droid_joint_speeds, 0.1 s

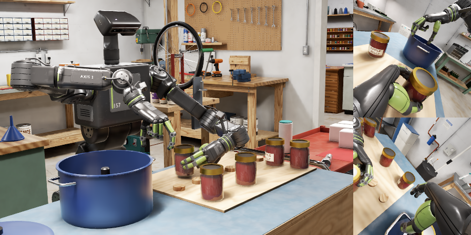R joints 117 58 -114 112 80 -53 38, 506 -221 1055, 0 -1 -100, 94 35 0, 77, tips 14 1 125, 24 93 126, 6 93 126, -10 41 66, -21 39 60. L joints 51 22 -54 69 118 -73 -7, 444 -20 947, -74 -51 -43, -57 82 0, 65, tips 15 -9 125, 23 -88 125, 6 -88 125, -10 -42 56, -22 -41 51. Torso joints 443. Base. Camera 1516 -1179 1383, -68 71 -17, 72 69 -3

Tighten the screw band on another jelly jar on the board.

[-0.38, -0.27, 0.35, -0.27, 1.11, 0.23, -2.18, 0.20, 0.000, 0.000, 0.000, 0.000, 0.000, 0.000, 0.000, 0.000, 0.000, 0.000, 0.000, 0.000, 0.000, 0.000, 0.000, 0.45, -0.62, -0.15, -1.35, 0.05, -1.00, -0.76, 0.48, 0.000, 0.000, 0.000, 0.000, 0.000, 0.000, 0.000, 0.000, 0.000, 0.000, 0.000, 0.000, 0.000, 0.000, 0.000, 0.000, 0.000, 0.000, 0.00]
